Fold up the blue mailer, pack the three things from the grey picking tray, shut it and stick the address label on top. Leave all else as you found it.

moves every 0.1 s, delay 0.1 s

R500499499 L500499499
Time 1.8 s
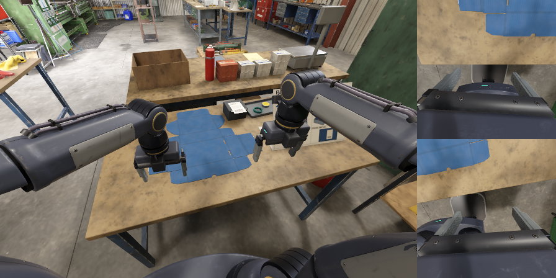C544 R552604335500600500599500517110e576540261 L466616326500600500599500517110e430537259 E490544

R500497499 L500497499
R500491499e500492500 L500491499e500492500
R499483498e500483500 L500483498e500483500
R499476498e500478500 L500476498e500477499
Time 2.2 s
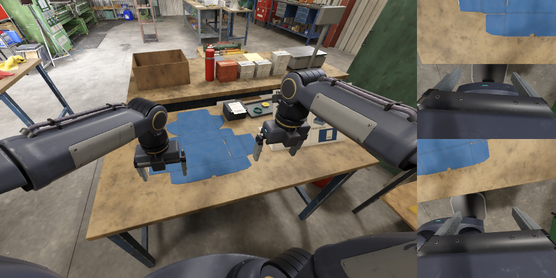C544 R552603335500600500599500517110e576541261 L467616325500600500599500516110e430539259 E490544

R500473499e500478500 L499473499e499478499
R500474499e500478500 L499474500e499478500
R500476499e500478500 L499476499e500478500
R500478499e500478500 L500479498e501478500
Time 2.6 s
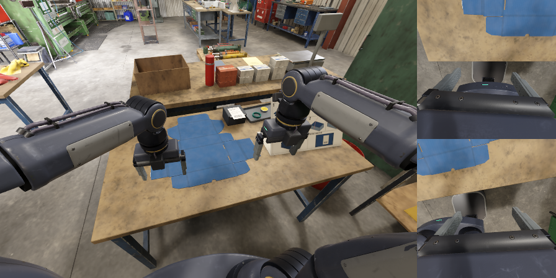C544 R552602335500600500599500517110e576540261 L466614326500600500599500517110e429537259 E490544

R500479499e500479500 L500479499e500479500
R500478499e500479500 L500478499e500479500
R499478499e500479500 L500479499e500479500
R499480499e500478500 L500480499e500478500
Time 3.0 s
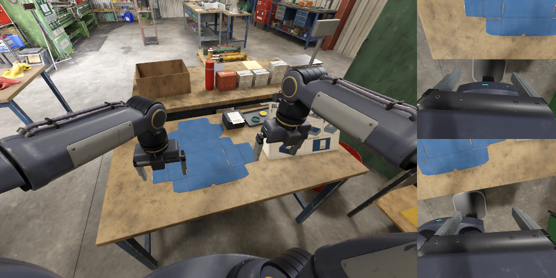C544 R552602335500600500599500517110e576540261 L466614326500600500599500517110e429537259 E490544

R500487498e500480500 L500486499e500480502
R500495498
hold
hold
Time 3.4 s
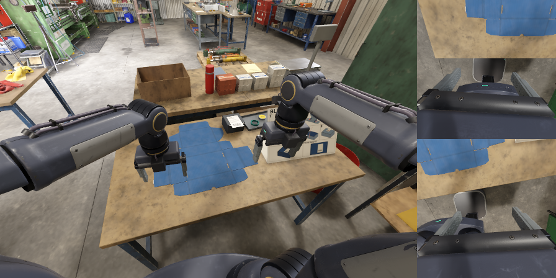C544 R552604335500600500599500516110e576540261 L466616326500600500599500517110e429537260 E490544

hold
R500498499
B501498501
B506490504
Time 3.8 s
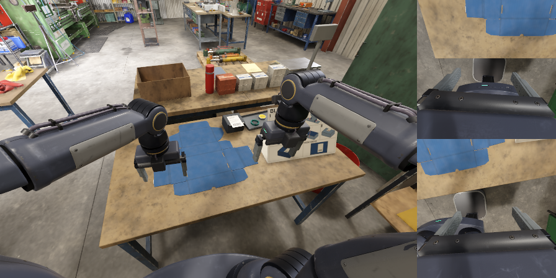C544 R552604335500600500599500517110e576540261 L467616326500600500599500517110e430537260 E490544

B515478510
B524465516
B529458519
B530456520
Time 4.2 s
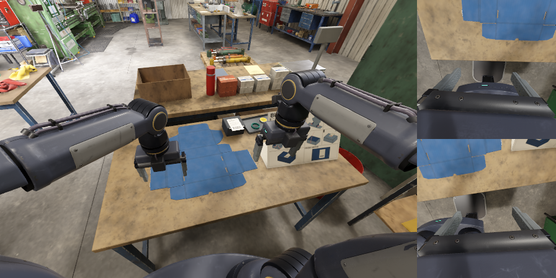C544 R552604335500600500599500516110e576540261 L467616326500600500599500516110e430537260 E490544

B527460519
B521469515
L498499497 B512483508
hold
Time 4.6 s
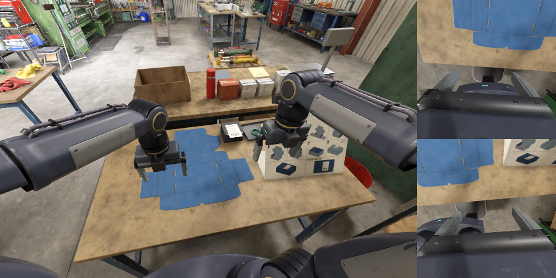C545 R551604335500600500599500516110e575540259 L466616325500600500599500517110e428537258 E490544

hold
hold
hold
hold
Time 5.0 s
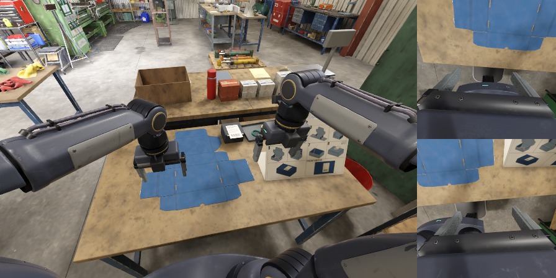C544 R552604335500600500599500517110e576540261 L466616326500600500599500516110e429537259 E490544

hold
hold
E502501
E516509
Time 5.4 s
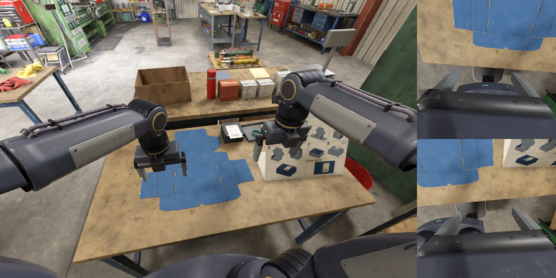C544 R552604335500600500599500516110e576540261 L467616326500600500599500516110e429537260 E490544

E534520
E544527
E535522
hold
